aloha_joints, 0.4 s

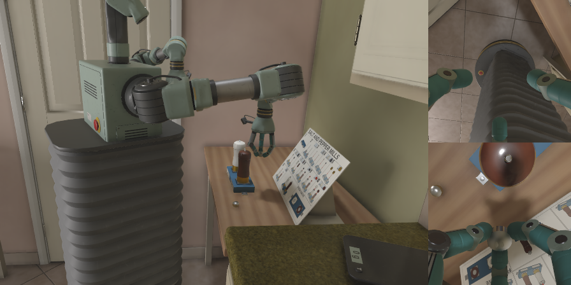R joints 102 29 -113 95 -105 86 -130, 524 -147 183, 0 0 -100, 98 -22 0, 19, tips 0 -17 146, 15 9 146, -15 9 146. L joints 97 51 -70 133 -118 132 3, 343 218 326, 0 0 -100, 82 -57 0, 65, tips 0 40 146, 35 -20 146, -35 -20 146. Torso joints 437. Base. Camera -281 -954 605, 55 77 -33, 82 -57 4
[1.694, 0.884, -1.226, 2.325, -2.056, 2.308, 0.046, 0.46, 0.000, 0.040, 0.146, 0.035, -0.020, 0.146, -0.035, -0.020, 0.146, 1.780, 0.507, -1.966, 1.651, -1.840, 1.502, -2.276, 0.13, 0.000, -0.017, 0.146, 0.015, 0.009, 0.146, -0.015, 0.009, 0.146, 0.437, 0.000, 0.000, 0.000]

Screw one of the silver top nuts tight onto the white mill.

[1.694, 0.885, -1.225, 2.326, -2.056, 2.307, 0.047, 0.46, 0.000, 0.041, 0.147, 0.035, -0.020, 0.146, -0.036, -0.021, 0.146, 1.816, 0.231, -1.919, 1.393, -1.750, 1.584, -2.489, 0.03, 0.000, -0.007, 0.142, 0.003, 0.002, 0.140, -0.003, 0.002, 0.140, 0.437, 0.000, 0.000, 0.000]
